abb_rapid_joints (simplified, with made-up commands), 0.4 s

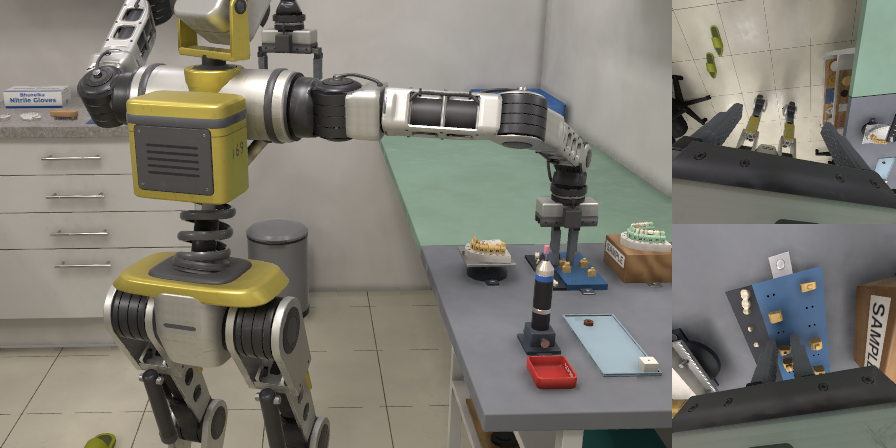R joints 95 87 -120 75 -83 66 -33, 332 -602 29, -1 0 -100, 33 -95 0, 19. L joints 122 12 -97 86 121 -93 72, 404 -3 334, 0 0 -100, 0 -100 0, 110. Torso joints 416. Base. Camera -1240 -626 612, 90 29 -32, 30 -95 0
T_ROB_R: MoveAbsJ [95.2,87.4,-120.1,75.0,-83.0,66.3,-33.0], v10, fine, tool0;
T_ROB_R: g_MoveTo 19.2;
T_ROB_L: MoveAbsJ [122.4,12.3,-96.5,85.6,121.4,-93.2,72.5], v10, fine, tool0;
T_ROB_L: g_MoveTo 110.0;
Set_torso [415.7];
Set_base [0.0,0.0,0.0];

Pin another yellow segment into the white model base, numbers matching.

T_ROB_R: MoveAbsJ [95.0,87.6,-120.1,75.0,-82.6,65.8,-33.3], v10, fine, tool0;
T_ROB_R: g_MoveTo 13.2;
Set_base [-0.1,0.1,0.0];
